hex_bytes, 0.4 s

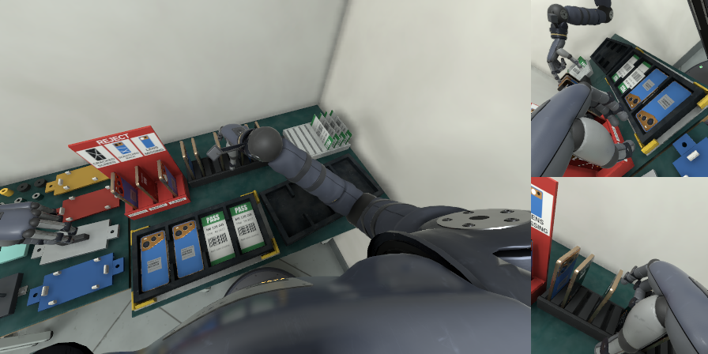R -120 473 379, -33 94 10, -41 -23 88, 62, tips 15 -6 124, 15 99 125, 6 43 74, -10 40 66, -22 39 60. L -475 463 117, 16 99 6, -97 17 -18, 28, tips 15 -26 125, 23 -68 125, 6 -68 125, -10 -40 66, -21 -39 60. Base. Camera 674, 0 85 52, 100 0 0

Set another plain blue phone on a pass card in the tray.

3C2A417989ED64D9295B2800800800800800800800800800800800800800800800800800800800800800B58800800800800800800800800800800800800800800800800800800
